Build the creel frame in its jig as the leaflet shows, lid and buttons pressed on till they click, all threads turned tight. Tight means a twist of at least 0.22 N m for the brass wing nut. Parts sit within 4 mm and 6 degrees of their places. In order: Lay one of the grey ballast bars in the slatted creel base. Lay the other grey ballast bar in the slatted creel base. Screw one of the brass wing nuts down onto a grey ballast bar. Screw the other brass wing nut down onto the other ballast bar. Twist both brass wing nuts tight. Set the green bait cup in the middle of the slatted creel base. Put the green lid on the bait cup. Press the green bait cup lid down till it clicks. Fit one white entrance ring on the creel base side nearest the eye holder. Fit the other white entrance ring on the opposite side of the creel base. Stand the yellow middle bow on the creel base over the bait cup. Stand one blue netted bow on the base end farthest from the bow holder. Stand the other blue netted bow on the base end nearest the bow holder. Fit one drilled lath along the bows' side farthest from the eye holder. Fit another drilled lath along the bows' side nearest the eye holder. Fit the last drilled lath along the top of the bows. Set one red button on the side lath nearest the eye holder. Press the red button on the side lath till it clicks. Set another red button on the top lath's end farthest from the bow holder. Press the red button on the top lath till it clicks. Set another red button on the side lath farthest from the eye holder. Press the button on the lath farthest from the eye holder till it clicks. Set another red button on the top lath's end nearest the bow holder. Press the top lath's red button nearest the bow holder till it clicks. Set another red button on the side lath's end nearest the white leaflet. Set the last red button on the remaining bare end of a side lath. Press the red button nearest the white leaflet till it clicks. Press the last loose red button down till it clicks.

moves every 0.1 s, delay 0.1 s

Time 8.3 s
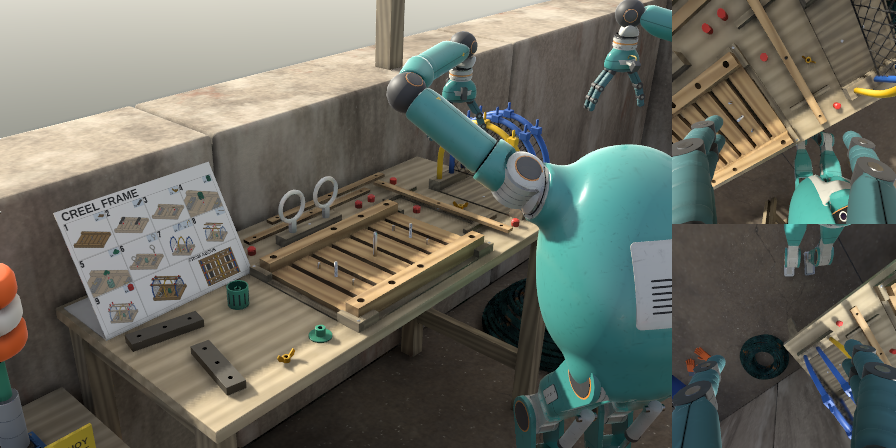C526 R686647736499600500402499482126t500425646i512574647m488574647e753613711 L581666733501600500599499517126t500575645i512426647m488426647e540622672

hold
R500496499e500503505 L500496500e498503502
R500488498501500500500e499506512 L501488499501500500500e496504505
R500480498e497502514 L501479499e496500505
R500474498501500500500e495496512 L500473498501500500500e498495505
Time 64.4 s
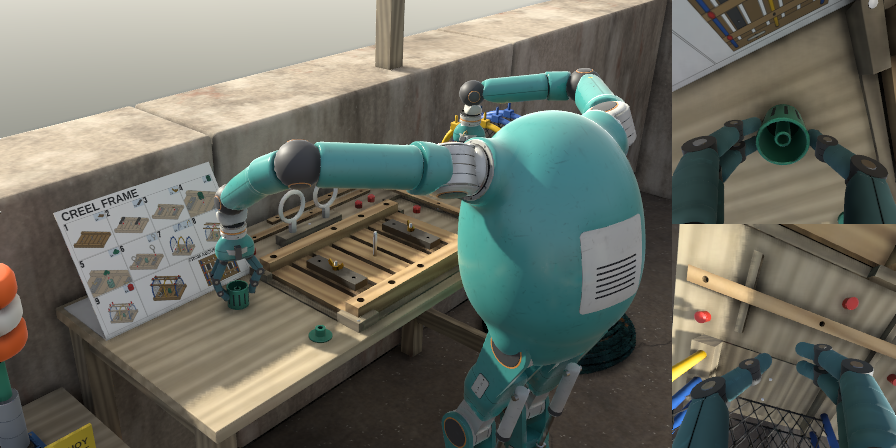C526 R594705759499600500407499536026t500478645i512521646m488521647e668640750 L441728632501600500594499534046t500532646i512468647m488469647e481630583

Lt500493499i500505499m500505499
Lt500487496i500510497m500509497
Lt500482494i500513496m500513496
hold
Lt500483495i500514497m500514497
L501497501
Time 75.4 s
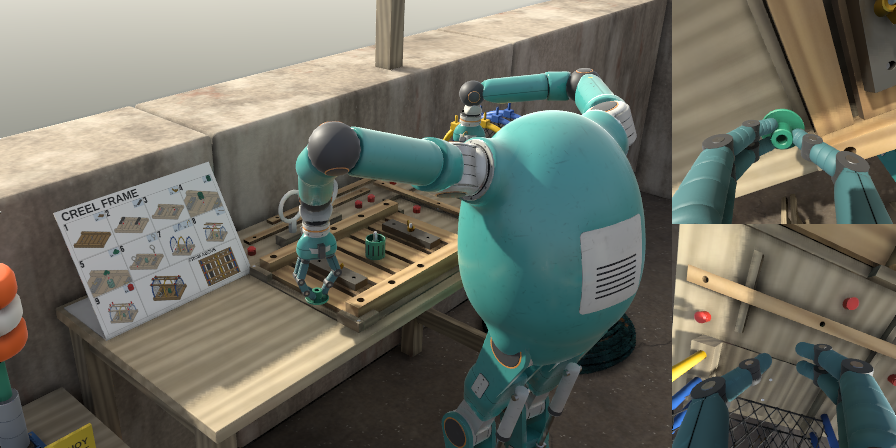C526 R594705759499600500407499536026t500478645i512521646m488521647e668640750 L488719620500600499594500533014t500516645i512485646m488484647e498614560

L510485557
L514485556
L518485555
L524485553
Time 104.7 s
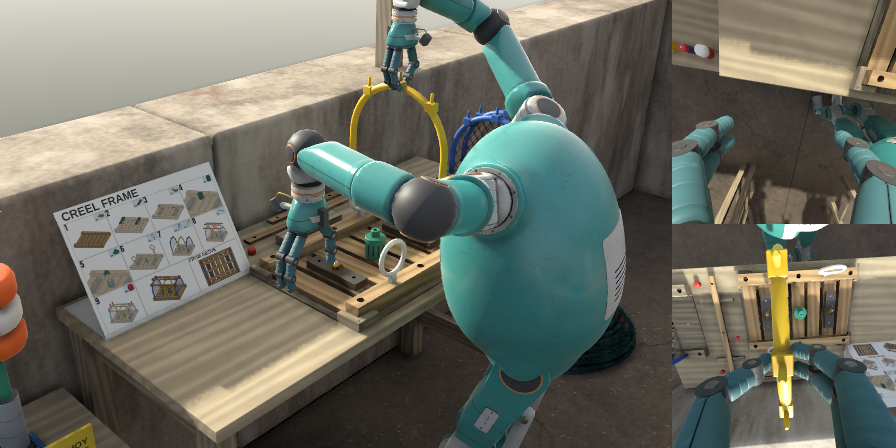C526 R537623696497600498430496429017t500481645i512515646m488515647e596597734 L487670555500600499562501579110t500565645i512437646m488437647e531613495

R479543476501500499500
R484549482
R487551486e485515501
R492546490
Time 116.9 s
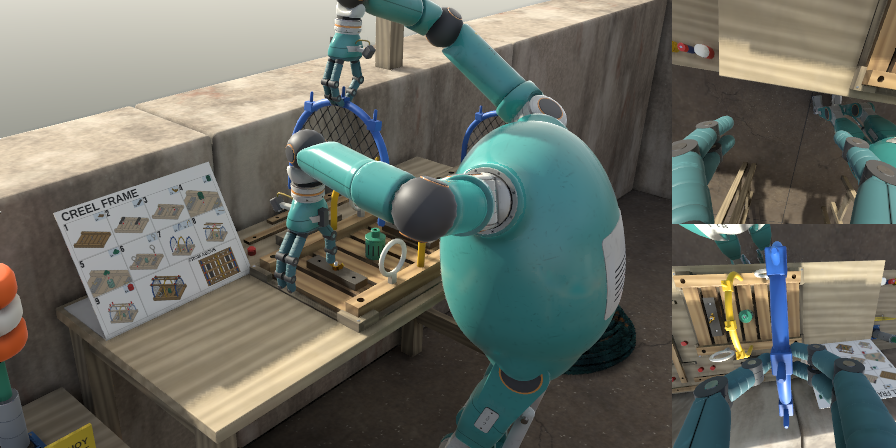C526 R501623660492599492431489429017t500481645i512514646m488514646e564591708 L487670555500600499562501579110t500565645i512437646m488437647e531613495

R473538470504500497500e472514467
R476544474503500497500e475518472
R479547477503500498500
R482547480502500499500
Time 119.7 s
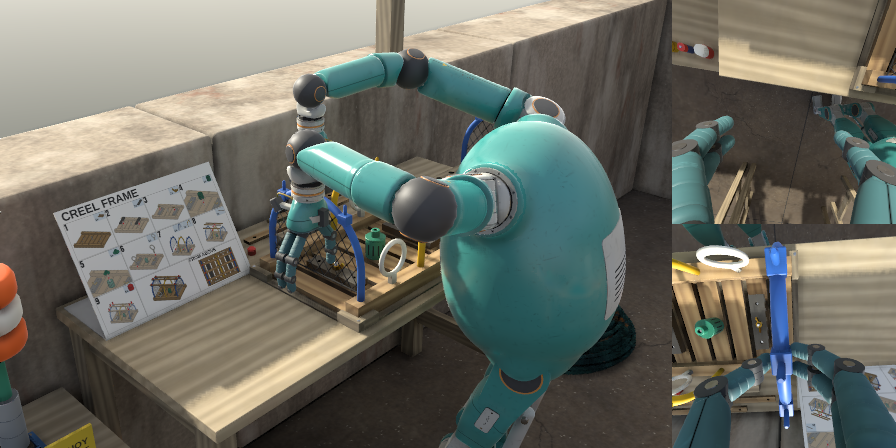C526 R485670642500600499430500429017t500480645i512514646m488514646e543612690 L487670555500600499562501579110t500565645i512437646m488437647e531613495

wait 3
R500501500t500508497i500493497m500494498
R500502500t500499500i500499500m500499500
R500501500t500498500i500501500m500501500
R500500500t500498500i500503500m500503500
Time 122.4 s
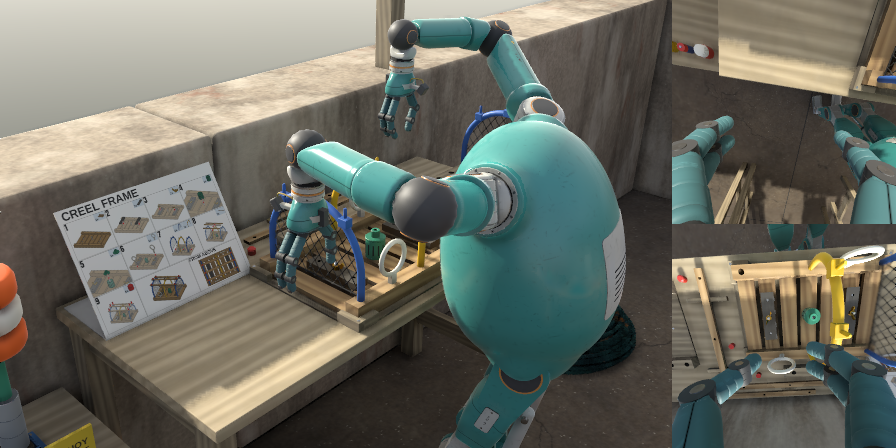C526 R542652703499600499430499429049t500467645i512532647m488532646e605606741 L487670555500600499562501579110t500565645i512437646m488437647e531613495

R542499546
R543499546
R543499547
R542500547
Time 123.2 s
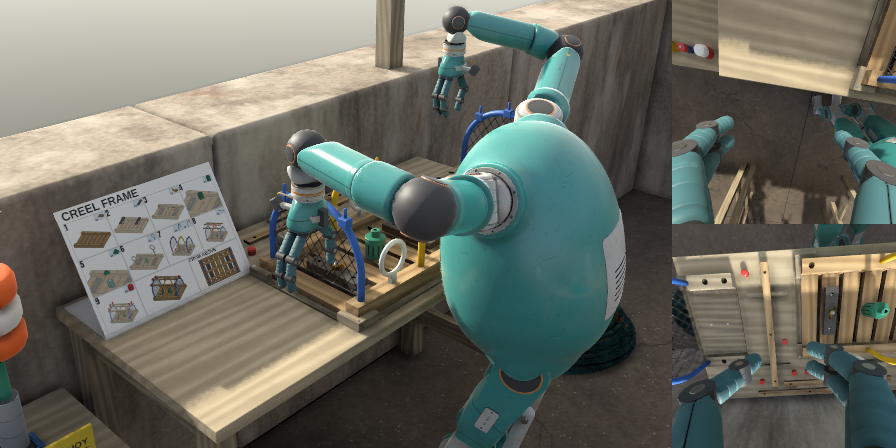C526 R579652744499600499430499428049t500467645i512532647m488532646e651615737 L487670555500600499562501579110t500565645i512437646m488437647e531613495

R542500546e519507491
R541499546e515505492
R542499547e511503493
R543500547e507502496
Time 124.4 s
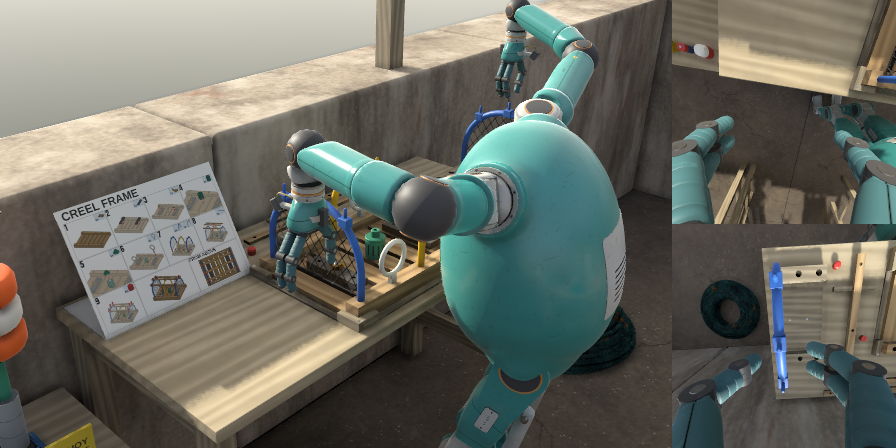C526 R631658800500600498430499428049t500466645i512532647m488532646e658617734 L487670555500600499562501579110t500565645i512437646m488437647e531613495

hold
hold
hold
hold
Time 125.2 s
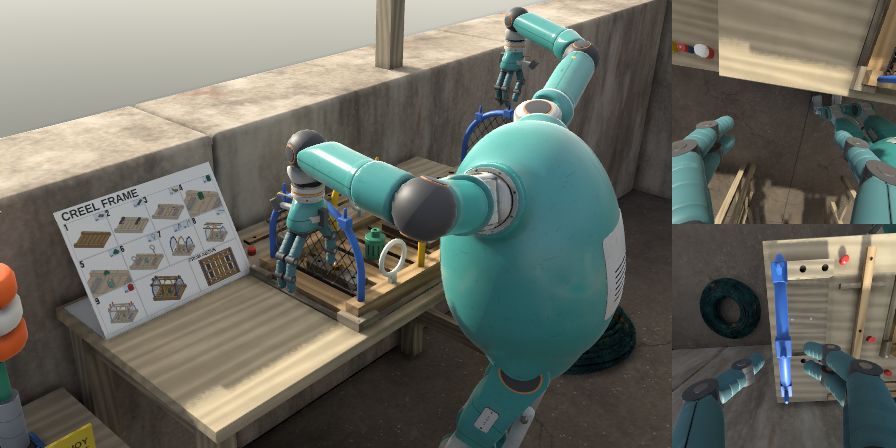C526 R631665801499600499430499428041t500470646i512528647m488528646e658618734 L487670555500600499562501579110t500565645i512437646m488437647e531613495

R500521500t500505500i500495500m500495500
R500514500t500505500i500495500m500495500
R500506500t500505500i500495500m500495500
Rt500505500i500495500m500495500
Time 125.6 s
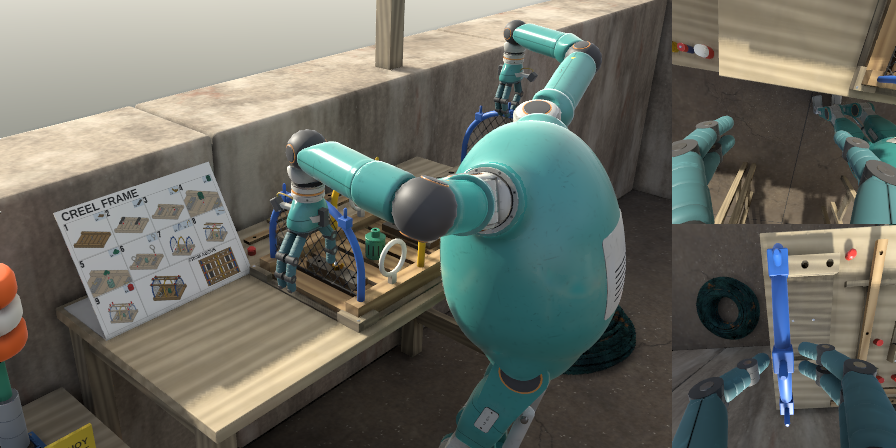C526 R631673801499600499430499428030t500476645i512523647m488523646e659618733 L487670555500600499562501579110t500565645i512437646m488437647e531613495

R501500500t500505500i500495500m500495500
Rt500505500i500495500m500495500
Rt500505500i500495500m500495500
Rt500501500i500499500m500499500
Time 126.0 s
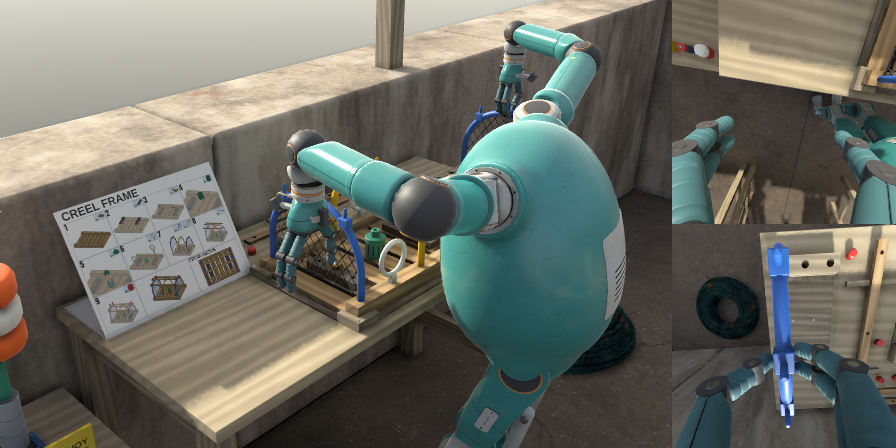C526 R631673801499600499430499428019t500481646i512518647m488518647e660618733 L487670555500600499562501579110t500565645i512437646m488437647e531612495

Rt500506497i500495498m500496498
Rt500512495i500491497m500491497
Rt500517493i500488495m500488495
hold
Ri500487496m500488496
hold
R500497500
R499487500
R499474500
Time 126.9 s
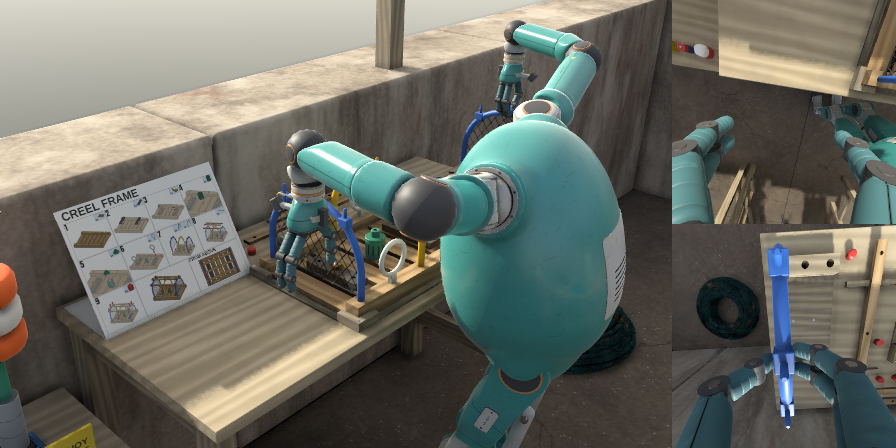C526 R631672801499600499430499428017t500483645i512517647m488517646e660618733 L487670555500600499562501579110t500565645i512437646m488437647e531613495

R498464498
R494462493
R482471480e504502498
R470483467
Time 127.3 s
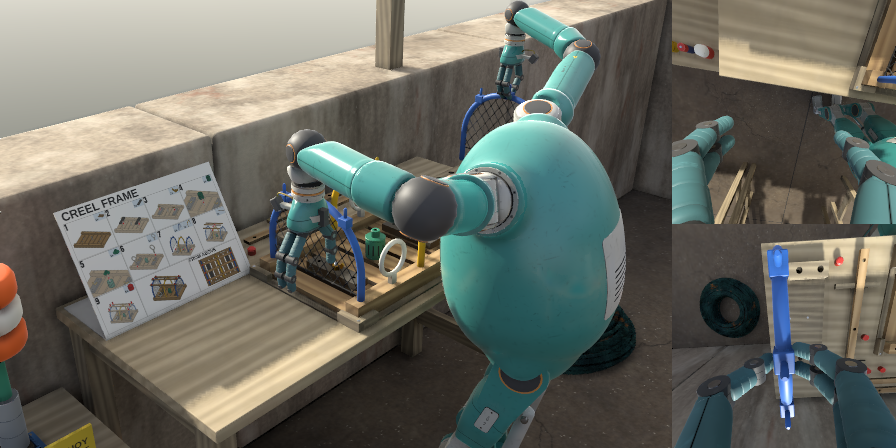C526 R629657799499600499430499428017t500483645i512517647m488517646e658617733 L487670555500600499562501579110t500565645i512437646m488437647e531612495

R464491459
R464495457
R463497456
R462498457
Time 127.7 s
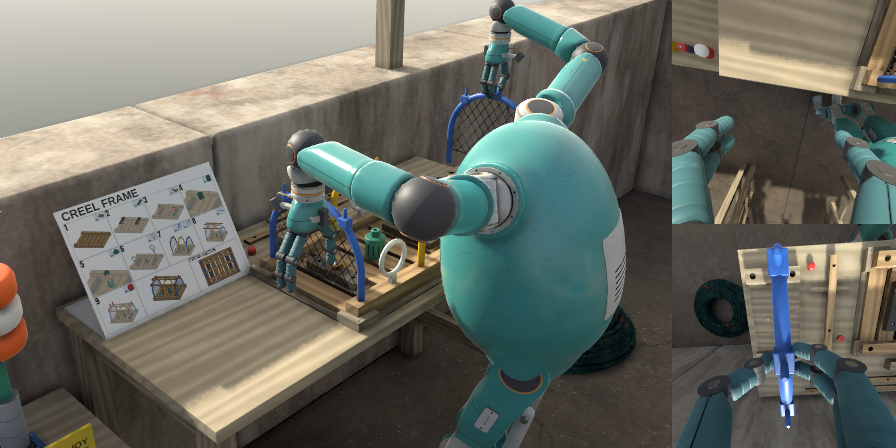C526 R613653781499600500430500428017t500483645i512517647m488517646e663618731 L487670555500600499562501579110t500565645i512437646m488437647e531613495

R462498457
R462498456
R463497456
R463497457
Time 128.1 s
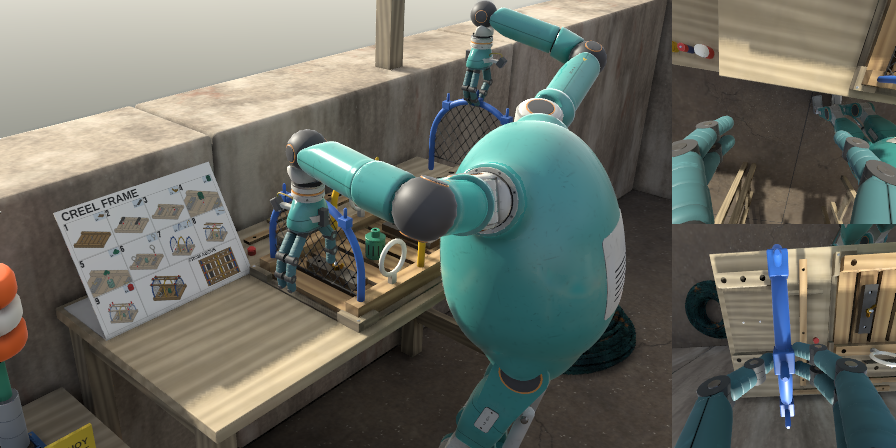C526 R597652762500600500430500428017t500483645i512517647m488517646e662617731 L487670555500600499562501579110t500565645i512437646m488437647e531613495

R462498457
R462498457
R463497457
R463497457
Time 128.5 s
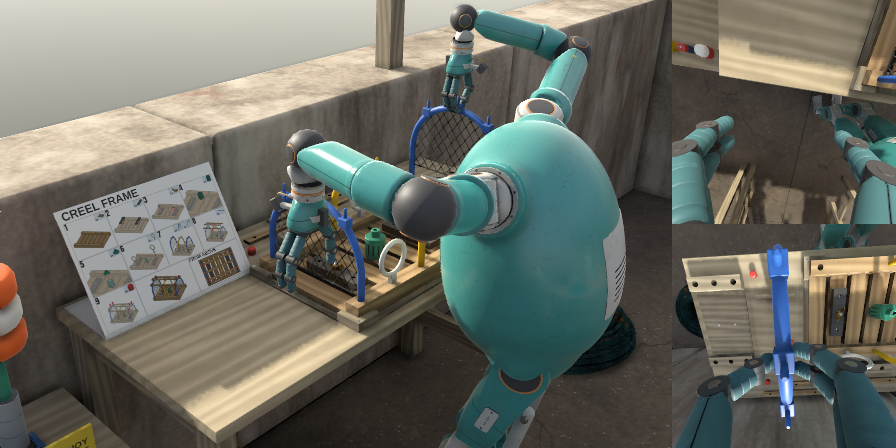C526 R581651743500600500430499428017t500483645i512517647m488517646e653615736 L487670555500600499562501579110t500565645i512437646m488437647e531613495

R463501457500500500500
R465506459e463493510
R474513469e473494506
R484518481
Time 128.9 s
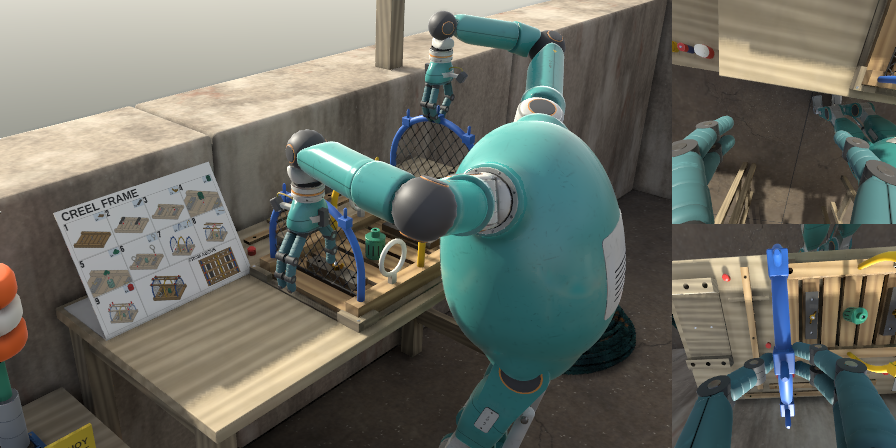C526 R565653725500600500431500428017t500483645i512517647m488517646e637612741 L487671555500600499562501579110t500565645i512437646m488437647e531613495

R493513491
hold
R500500501
hold
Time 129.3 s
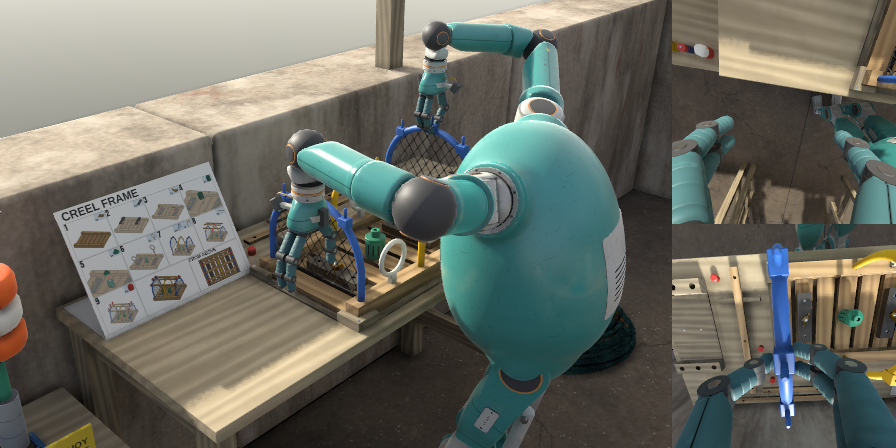C526 R562657721500600500430499428017t500483645i512517647m488517646e633612742 L487670555500600499562501579110t500565645i512437646m488437647e531613495

hold
hold
R500503500498500501500
R501507501497501502500
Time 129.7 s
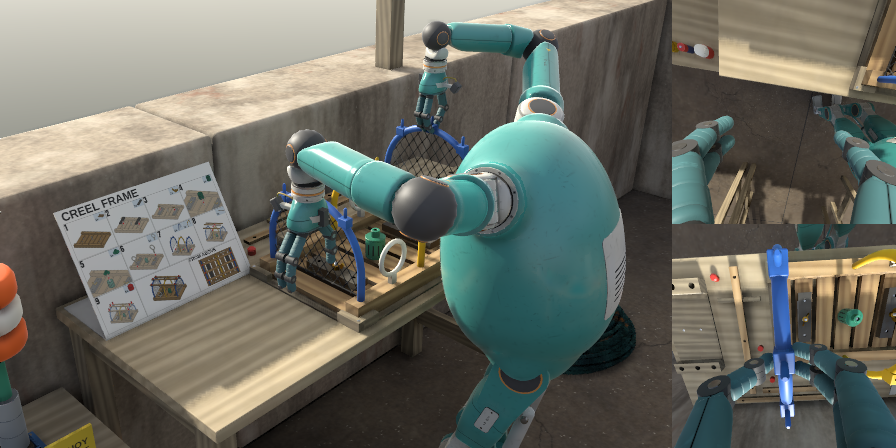C526 R562658722499600499430499428017t500483645i512517647m488517646e633612742 L487670555500600499562501579110t500565645i512437646m488437647e531613495

R501509501498501501500
R500509500499500500500
R500509500t500515494i500487495
R500508500
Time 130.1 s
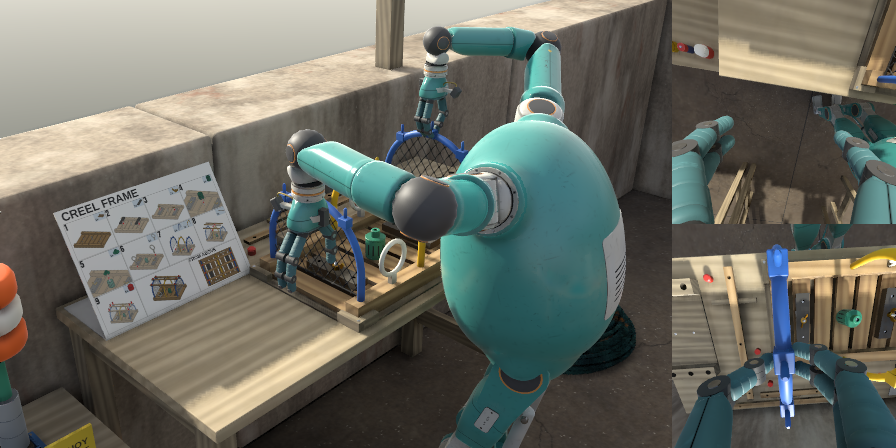C526 R562662722498600496430496429017t500483645i512517647m488517646e635613742 L487670555500600499562501579110t500565645i512437646m488437647e531613495

R501505500
hold
hold
hold
R499508500
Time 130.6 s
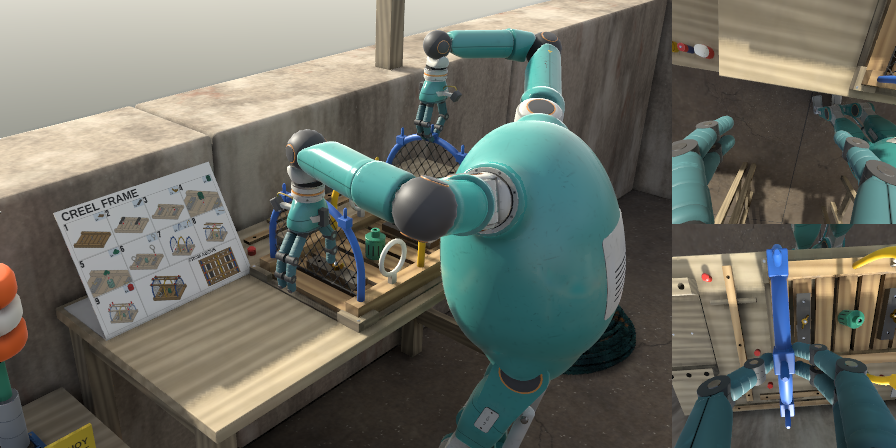C526 R563663722498600496430496429017t500483645i512516647m488517646e635614742 L487670555500600499562501579110t500565645i512437646m488437647e531613495

R500517500
R500518500
R500514499
R500508499
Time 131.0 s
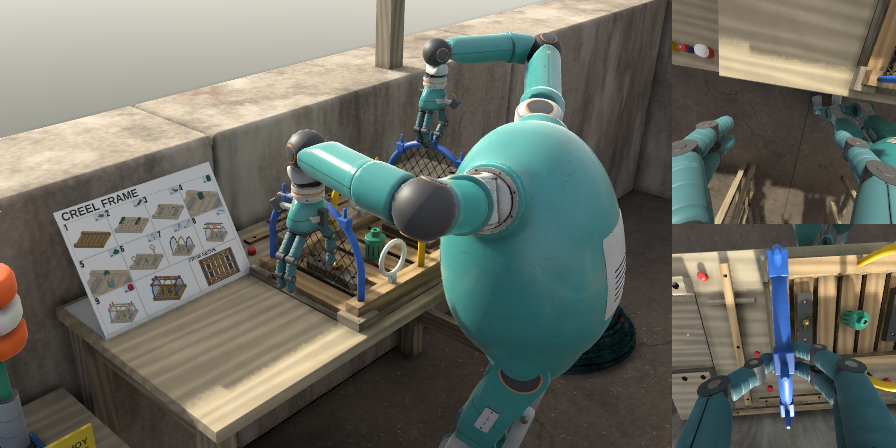C526 R562669722498600496430496429017t500483645i512516647m488517646e636615743 L487670555500600499562501579110t500565645i512437646m488437647e531613495

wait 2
R500502501t500511496i500490496m500491497
Rt500504499i500497499m500497499
Rt500499500i500501500m500501500
R500501500t500498500i500502500m500502500
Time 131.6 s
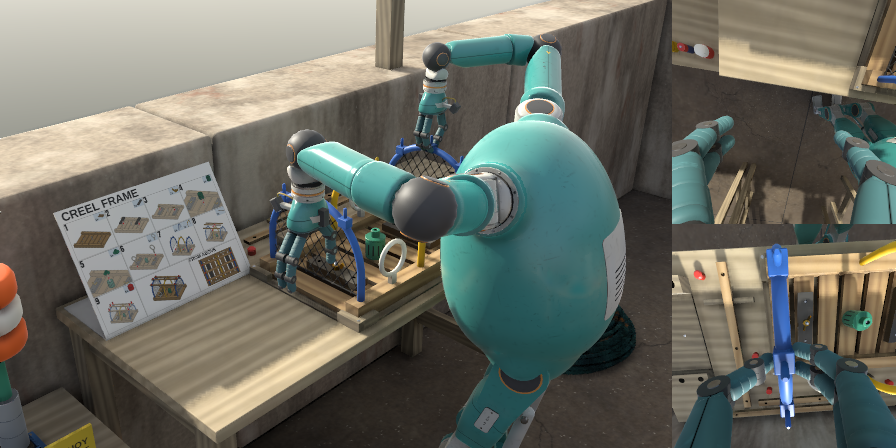C526 R562671722498600496430496429018t500482645i512517647m488517646e636615743 L487670555500600499562501579110t500565645i512437646m488437647e531613495

R500498500t500497500i500503500m500503500
R500494500t500496500i500504500m500504500
R500486500t500488500i500512500m500511500
R500477501t500487500i500513500m500513500
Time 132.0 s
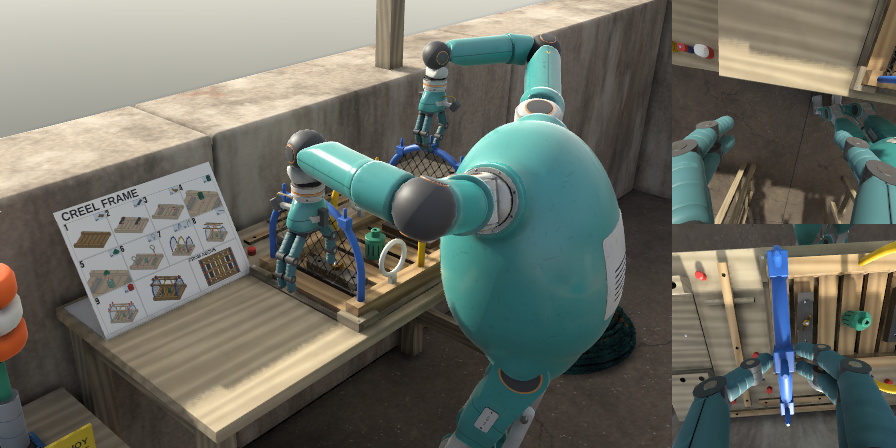C526 R562669722498600496430496429026t500478645i512521647m488521647e636615743 L487670555500600499562501579110t500565645i512437646m488437647e531613495

R500469503m500510500
R501466509
R504479529
R507497548501500500500
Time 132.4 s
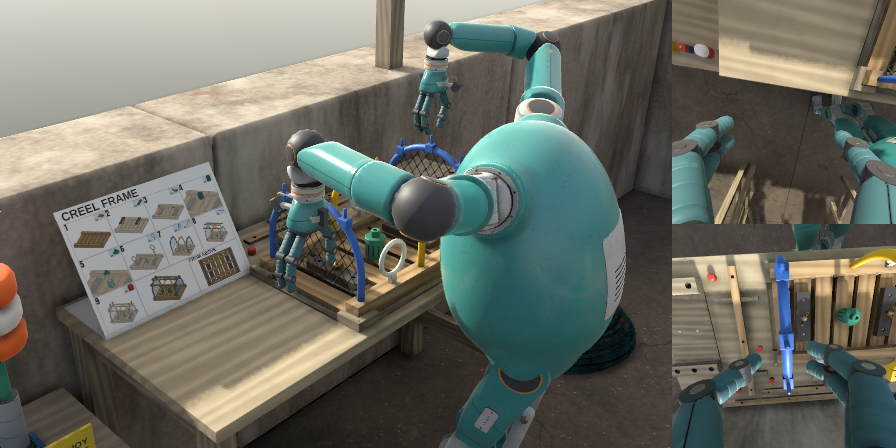C526 R563656725498600496430496429049t500467645i512533647m488532647e635613742 L487670555500600499562501579110t500565645i512437646m488437647e531613495

R508521549
R507539540501500499500
R506550532502500499500
R505554527
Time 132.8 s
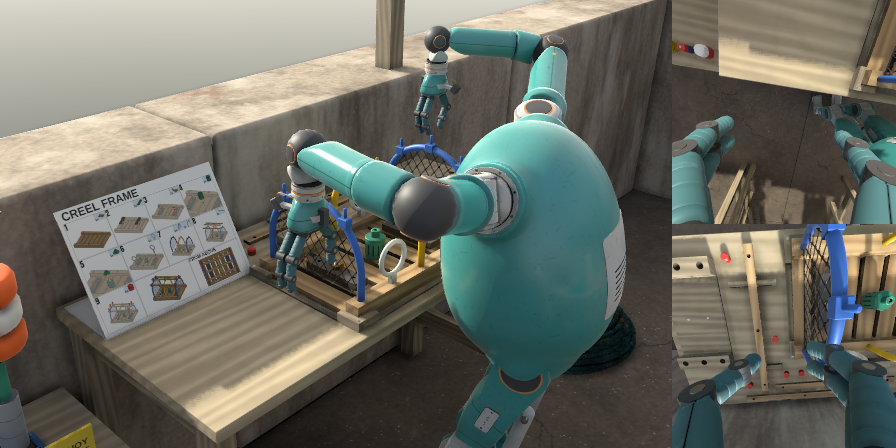C526 R566667745499600497430497429050t500466645i512533647m488533647e640616742 L487670555500600499562501579110t500565645i512437646m488437647e531613495

R504556526
R504555526
R505555526502499500500e495507503
R504555525e490507505
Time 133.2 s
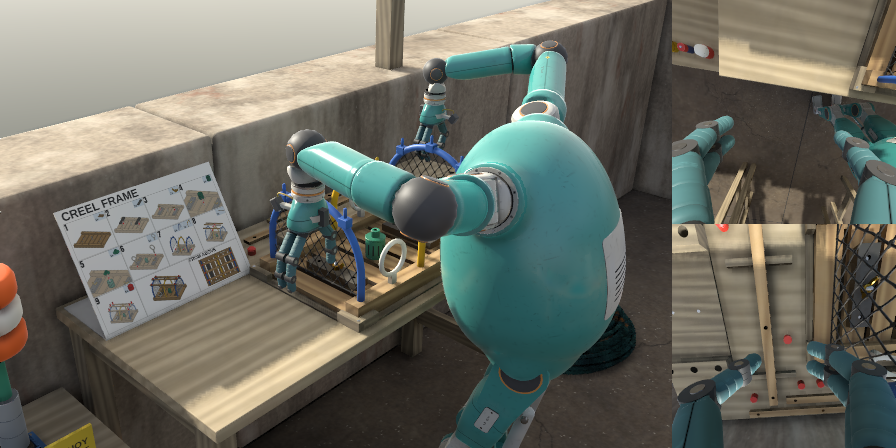C526 R568692757499600498430498429050t500466645i512533647m488533647e640620743 L487670555500600499562501579110t500565645i512437646m488437647e531613495

R503555524
R504554523
R504547516
R502535509
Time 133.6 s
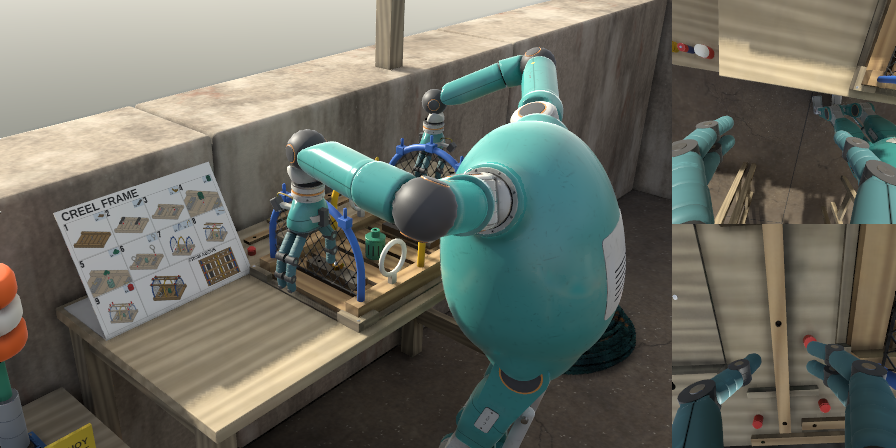C526 R569716767500600499430499428050t500466645i512533647m488533647e634625746 L487670555500600499562501579110t500565645i512437646m488437647e531613495

R501518504
R500505500
R500500500
hold
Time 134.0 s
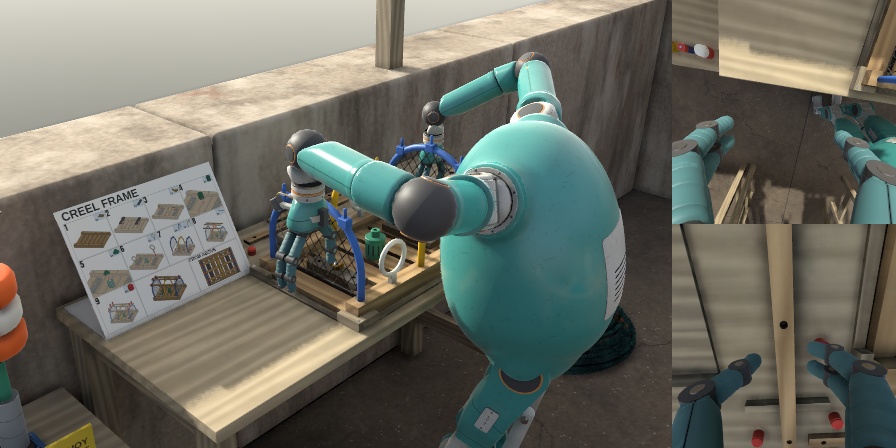C526 R569723768499600500430499428050t500466645i512533647m488533647e631628747 L487670555500600499562501579110t500565645i512437646m488437647e531613495

R500500500
hold
R500501500t500504500i500495500m500496500
R499511500t500505500m500495500
R498520500500501500500t500505500i500494500m500495500
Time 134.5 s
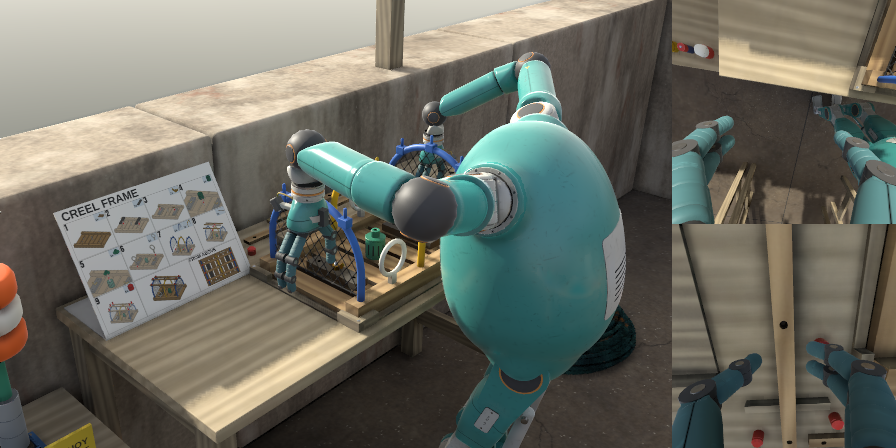C526 R569724768499600500430499428046t500468645i512531647m488531647e631628747 L487670555500600499562501579110t500565645i512437646m488437647e531613495

R498520500t500505500i500494500m500495500
R499515500t500505500i500494500m500495500
R500507500t500505500i500494500m500495500
R501502500t500505500i500494500m500495500
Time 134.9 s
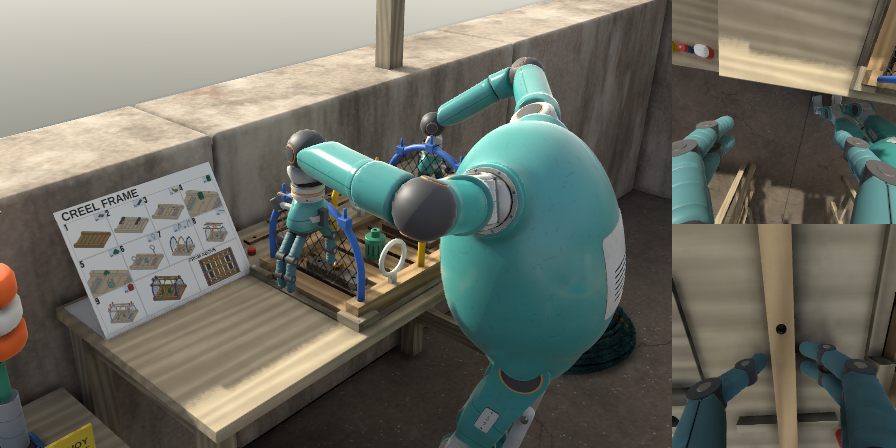C526 R569731768499600500430499429033t500474645i512524647m488525647e628632748 L487670555500600499562501579110t500565645i512437646m488437647e531613495

R500500500t500505500i500494500m500495500
Rt500505500i500494500m500495500
Rt500505500i500494500m500495500
Rt500499500i500499499m500495500
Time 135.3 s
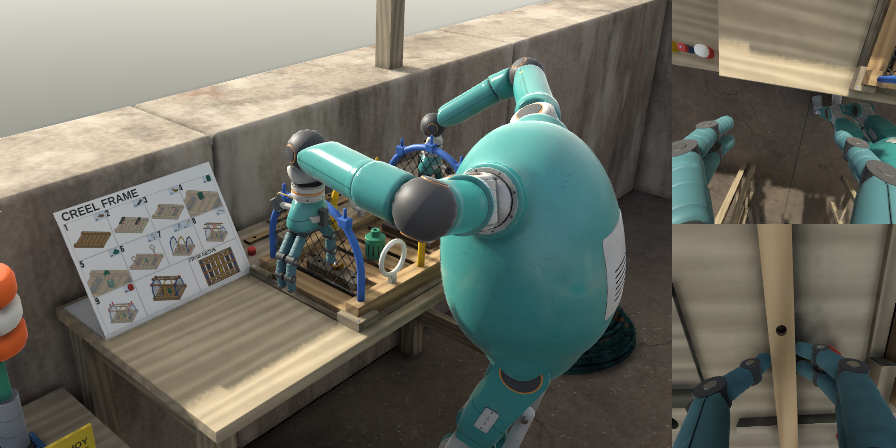C526 R569731768499600500430499429023t500479646i512519648m488519647e628632748 L487670555500600499562501579110t500565645i512437646m488437647e531613495

Rt500507497i500493497m500495498
Rt500522491i500483493m500485494
Rt500534482i500474488m500477489
Rt500536480i500472487m500474488
Ri500471486m500473487
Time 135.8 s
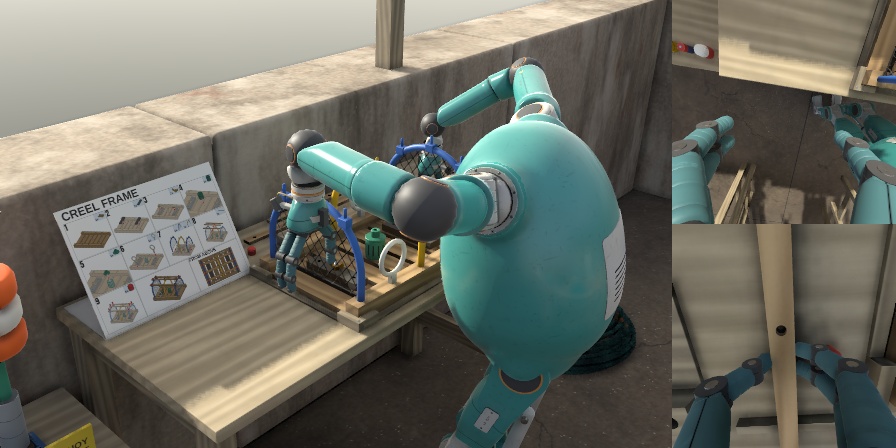C526 R569732768499600500430499429020t500481645i512517647m488518646e628632748 L487670555500600499562501579110t500565645i512437646m488437647e531613495

hold
R500497500t500534481
R500483499
R499467497500499500500
R496453489500497500500
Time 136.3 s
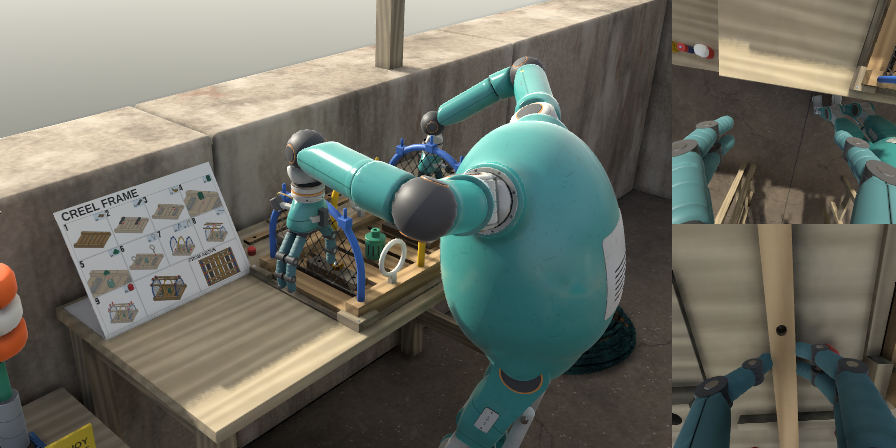C526 R569728768499600500430499429019t500481645i512517646m488518646e629631748 L487670555500600499562501579110t500565645i512437646m488437647e531613495

R494444482500495500500
R493441478500493500500
R492442476500493500500
R491442476500492500500
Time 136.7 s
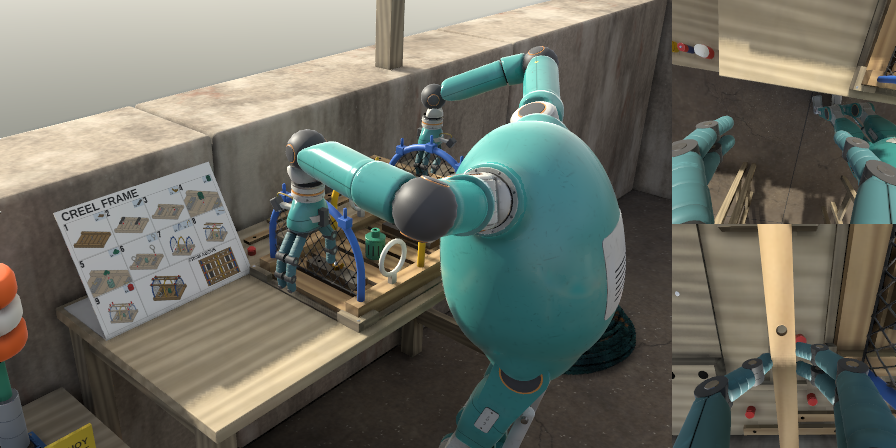C526 R567705761499600500435499424019t500481645i512517646m488518646e636623745 L487670555500600499562501579110t500565645i512437646m488437647e531613495

R492442476500491499500
R492442475499491499500
R492442475499491500500e494488497
R491443474499489500500e491487498
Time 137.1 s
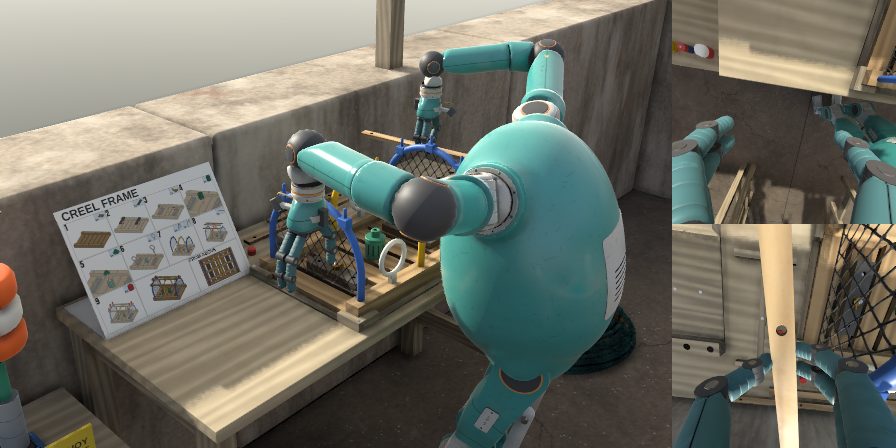C526 R563680750499600500445500416019t500481645i512517646m488518646e638618743 L487670555500600499562501579110t500565645i512437646m488437647e531613495

R490446471500487500500e486489500
R487457462500483499500e480489501
R485469452500479499500
R483484444500474500500
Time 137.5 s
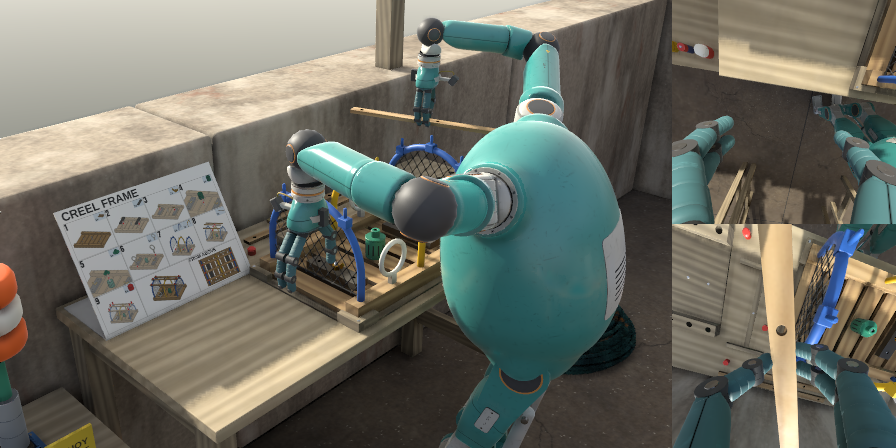C526 R559657737499600500464500407019t500481645i512517646m488518646e633613743 L487670555500600499562501579110t500565645i512437646m488437647e531613495

R481496441499471500500
R481501440499471500500e461491499
R481502439499470500500e456490496
R481503439499471500500e452489492
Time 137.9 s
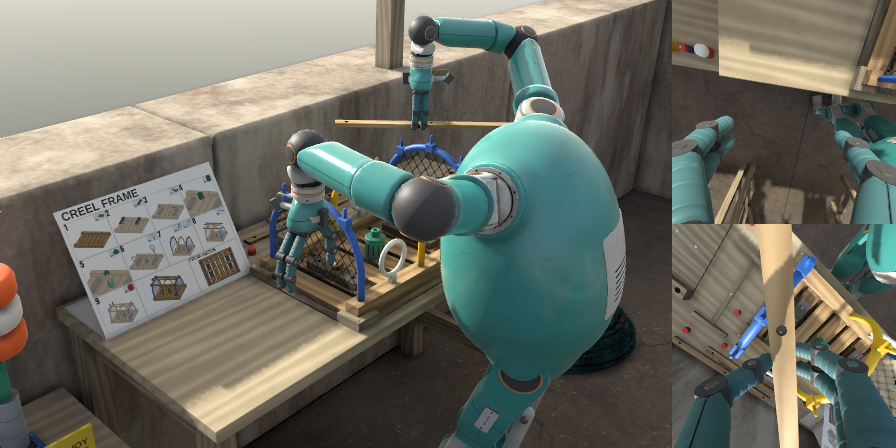C526 R551653711499600500505500400019t500481645i512517646m488518646e618609743 L487670555500600499562501579110t500565645i512437646m488437647e531613495

R481503439500472500500e447490488
R481505439500473500500e445492484
R481507440499475500500e445493479
R482510441499478500500
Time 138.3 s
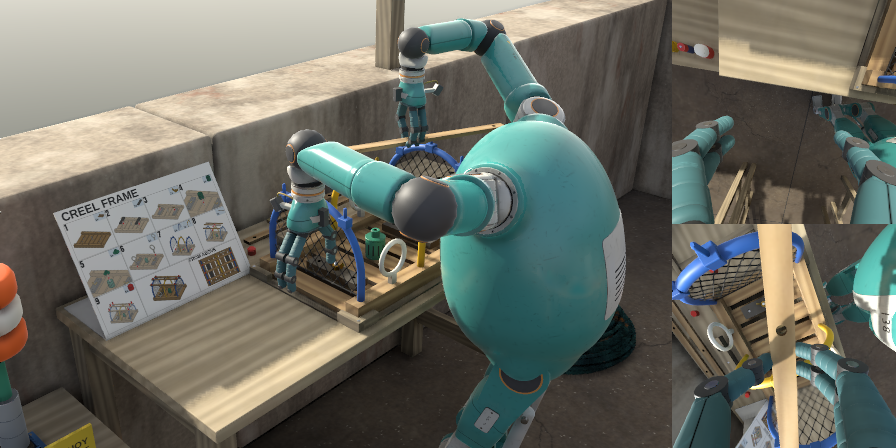C526 R543655684499600501547501412019t500481645i512517646m488518646e595605738 L487670555500600499562501579110t500565645i512437646m488437647e531613495

R483516445499481500500
R488521459499487501500
R493524476500493500500
R497516491500497500500
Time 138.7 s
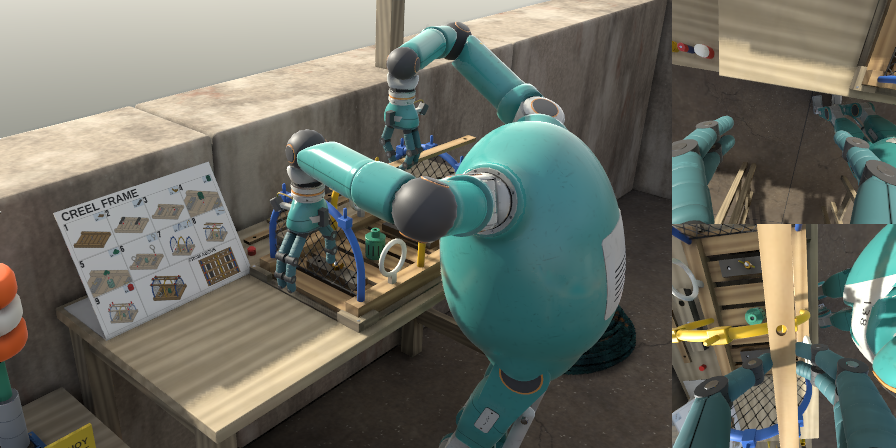C526 R536661661499600500570500428019t500481645i512517646m488518646e573605727 L487670554500600499562501579110t500565645i512437646m488437647e531613495

R499506498
hold
hold
R503503500
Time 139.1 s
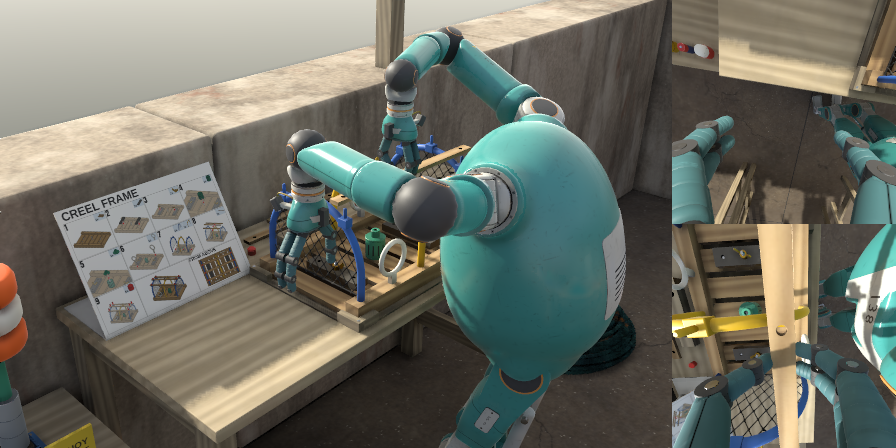C526 R535666658499600500572501430019t500481645i512517646m488518646e569607725 L487670555500600499562501579110t500565645i512437646m488437647e531613495

R504507500501500499500
R503509500e499500499
R501509500
R500507500
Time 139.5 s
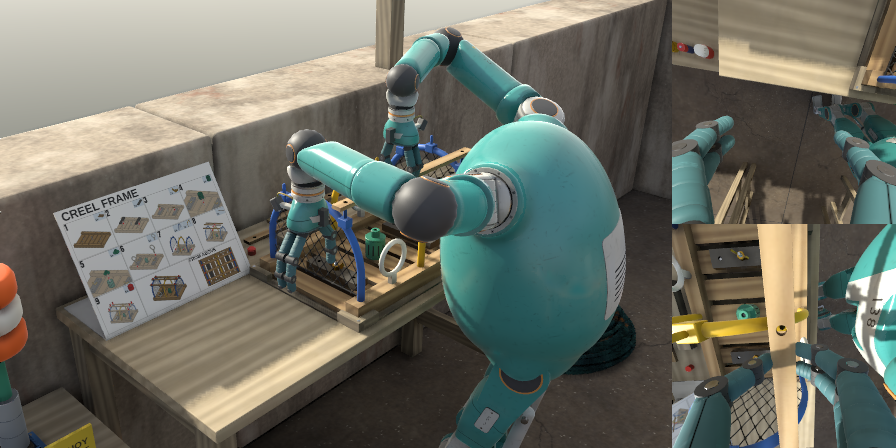C526 R536669658500600501572501430019t500481645i512517646m488518646e569607725 L487670555500600499562501579110t500565645i512437646m488437647e531613495

R500507500
R500507500
R500509500
R500511500
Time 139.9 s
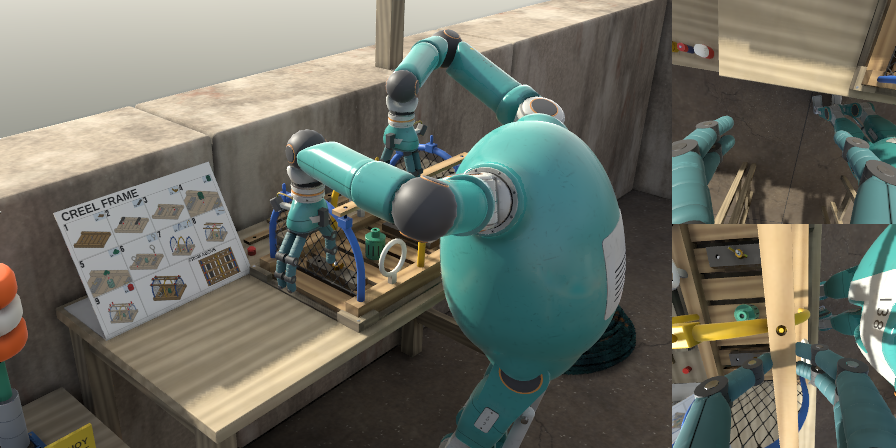C526 R536672658500600501572500430019t500481645i512517646m488518646e568608725 L487670555500600499562501579110t500565645i512437646m488437647e531613495

R500510500
R501506500
hold
hold
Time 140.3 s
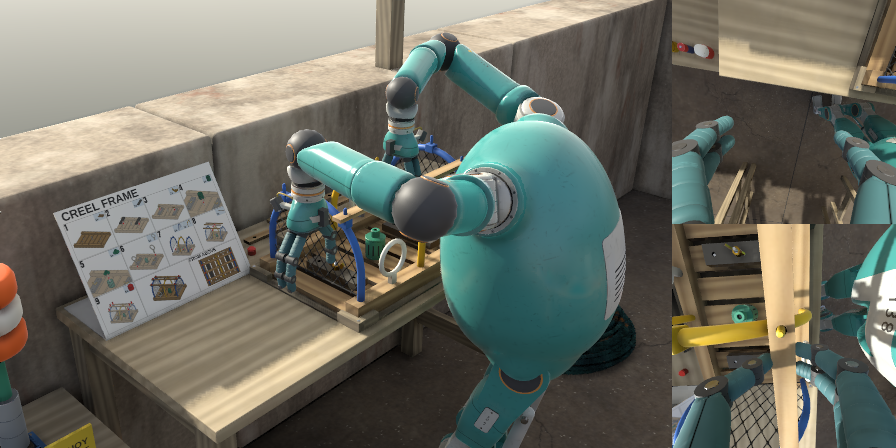C526 R536675658500600501572501430019t500481645i512517646m488518646e567610725 L487670555500600499562501579110t500565645i512437646m488437647e531613495

R500501500t500518493i500485495m500485495
R500502500t500499500i500499500m500499500
R500501500t500499500i500501500m500501500
Rt500498500i500503500m500503500
R499498501t500498500i500504500m500504500
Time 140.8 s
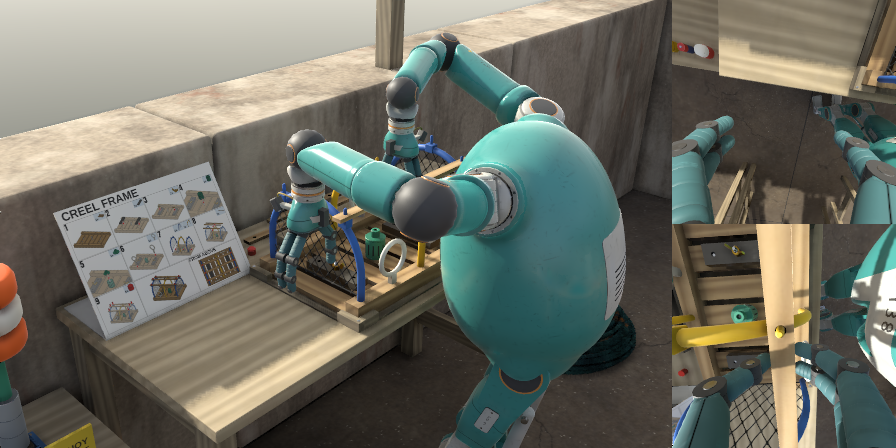C526 R537675658500600501572500430023t500478645i512518647m488519647e567611725 L487670555500600499562501579110t500565645i512437646m488437647e531613495

R500494501t500494500i500508500m500508500
R500484500t500494500
R499475503500501500500t500496500m500504500
R497465517500502500500e519484506
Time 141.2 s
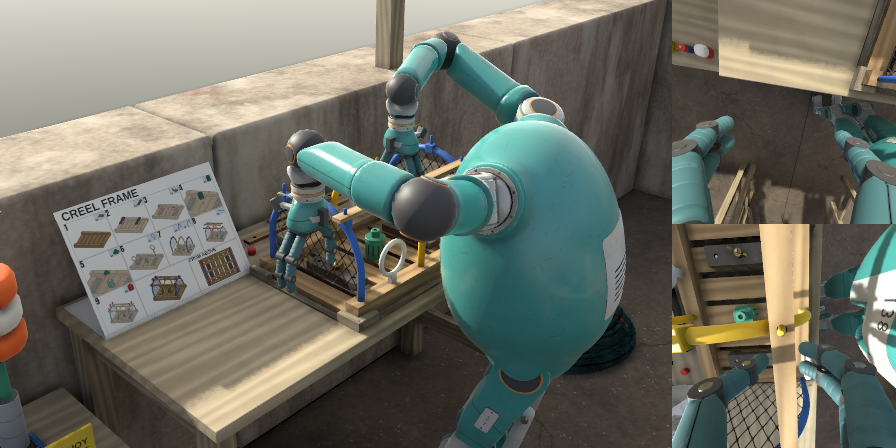C526 R536672658500600501572501430035t500474645i512525647m488525647e568609725 L487670555500600499562501579110t500565645i512437646m488437647e531613495

R496461533500503499500
R494470548500504500500
R492486557500506500500
R492505560500507500500
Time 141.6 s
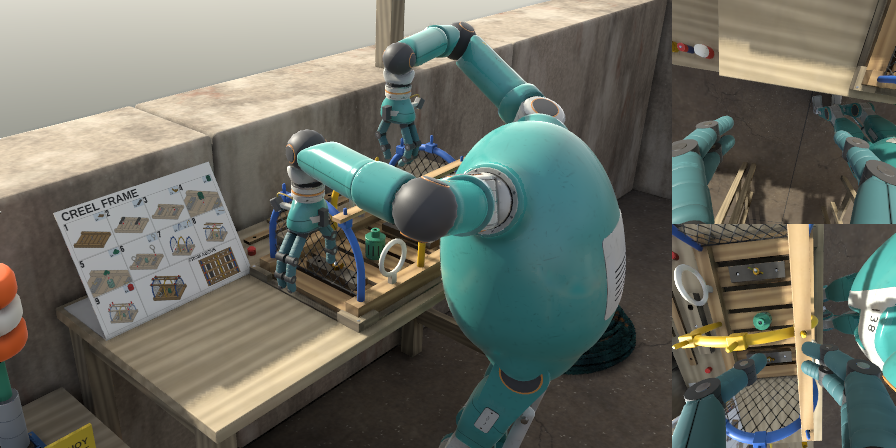C526 R535657672500600500568500427038t500472645i512527647m488527647e579605731 L487670555500600499562501579110t500565645i512437646m488437647e531613495

R492519559500507500500e529516520
R493527557500508500500e526517517
R493530555501508501500e522517514
R493532555501508500500e519517512
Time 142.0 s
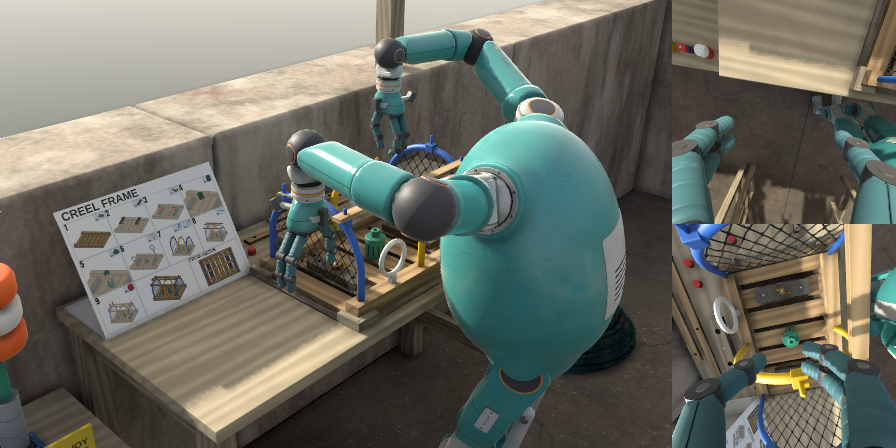C526 R531663698500600499560499420038t500472645i512527647m488527647e592612740 L487670555500600499562501579110t500565645i512437646m488437647e531613495

R493531555500508500500
R493530554500508501500
R493531554501508501500
R493531555501508500500
